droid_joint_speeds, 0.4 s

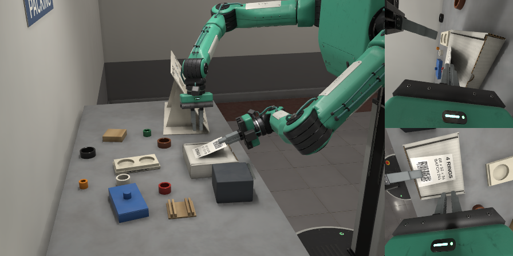R joints 86 26 -108 89 92 -62 -29, 613 -71 922, 0 17 -99, 100 1 0, 13. L joints 55 17 -108 106 -20 -95 17, 536 -5 886, 94 0 -34, -34 -1 -94, 0. Torso joints 727. Base. Camera 841 1317 1494, -14 -92 -38, -99 16 -2

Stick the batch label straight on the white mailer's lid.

[-0.13, -0.39, -0.02, -0.33, -0.03, 0.06, 0.09, 0.88, -0.05, -0.02, -0.04, -0.06, -0.05, 0.01, 0.05, 1.00, -0.003, 0.000, 0.000, 0.000]
